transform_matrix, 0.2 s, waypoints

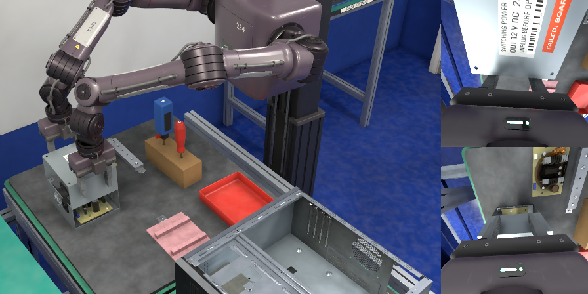R 619 -119 141, 1 -3 -100, -100 -9 0, 60. L 602 56 136, 0 -1 -100, -100 -10 0, 61. Base. Camera 979 1225 1183, -43 -66 -61, -84 54 2
right matrix: 0.094 -0.996 0.007 0.619 -0.995 -0.094 -0.027 -0.119 0.027 -0.004 -1.000 0.141; gripper: 0.060
left matrix: 0.098 -0.995 -0.001 0.602 -0.995 -0.098 -0.011 0.056 0.011 0.002 -1.000 0.136; gripper: 0.061
base: 0.000 0.000 0.000

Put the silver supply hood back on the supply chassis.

right matrix: 0.094 -0.996 0.003 0.618 -0.995 -0.094 -0.015 -0.113 0.016 -0.002 -1.000 0.140
left matrix: 0.098 -0.995 -0.002 0.601 -0.995 -0.098 -0.012 0.048 0.012 0.003 -1.000 0.137
